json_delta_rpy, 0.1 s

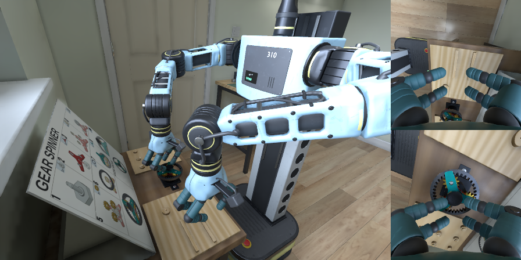R 491 -5 46, -3 0 -100, 91 41 -3, 23, tips 19 -20 109, 19 20 109, -19 19 109, -19 -19 109. L 476 238 87, -8 -1 -100, 99 12 -9, 29, tips 19 23 109, 19 -22 109, -19 -22 109, -19 23 109. Base. Camera 651 480 449, -44 -77 -46, -88 48 3

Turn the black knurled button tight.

{"right": {"position": {"x": 1.9, "y": 3.3, "z": 0.2}, "rotation": {"roll": 0.2, "pitch": 0.1, "yaw": 12.3}}}
